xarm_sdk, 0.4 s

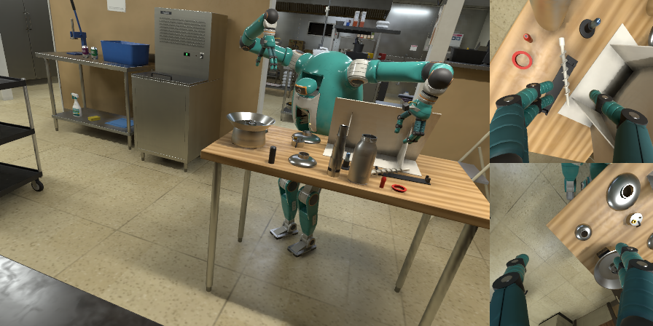R 357 -106 1177, 0 1 -100, 0 100 1, 126, tips 0 -75 146, 12 74 147, -12 74 147. L 204 636 1025, 0 -27 -96, -31 -91 26, 54, tips 0 36 146, 12 -35 147, -12 -35 147. Base. Camera 1360 1251 1336, -52 -75 -40, -84 53 10
right.set_servo_cartesian([356.8, -106.2, 1176.9, 179.7, -0.1, 179.9])
right.set_gripper_position(850)
right.move_thumb(0.0, -74.9, 145.6)
right.move_index(11.5, 73.6, 146.7)
right.move_middle(-11.5, 73.6, 146.7)
left.set_servo_cartesian([203.7, 635.7, 1024.8, 164.9, -4.8, -17.5])
left.set_gripper_position(361)
left.move_thumb(0.0, 36.0, 145.7)
left.move_index(11.5, -34.6, 146.8)
left.move_middle(-11.5, -34.8, 146.5)
base.move(0.0, 0.0, 0.0)

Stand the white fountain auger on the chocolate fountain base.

right.set_servo_cartesian([356.2, -106.3, 1177.0, 179.7, -0.1, 179.9])
left.set_servo_cartesian([195.4, 635.8, 991.8, 165.1, -0.9, -22.0])
left.set_gripper_position(359)
left.move_thumb(0.0, 35.7, 145.1)
left.move_index(11.5, -34.7, 146.8)
left.move_middle(-11.5, -34.9, 146.2)
base.move(-0.1, -0.1, 0.0)
